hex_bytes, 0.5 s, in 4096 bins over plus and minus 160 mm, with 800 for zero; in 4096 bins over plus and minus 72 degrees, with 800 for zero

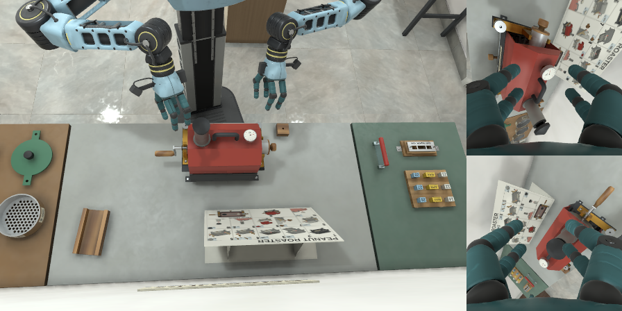R -99 771 392, 18 85 -50, -49 52 70, 52, tips 19 -34 131, 19 34 131, -19 34 131, -19 -34 130. L 172 852 508, -6 84 -53, 37 -48 -80, 60, tips 18 38 131, 19 -38 131, -19 -38 131, -19 39 131. Base. Camera 2026, 7 93 35, 100 -8 0

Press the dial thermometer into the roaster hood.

done
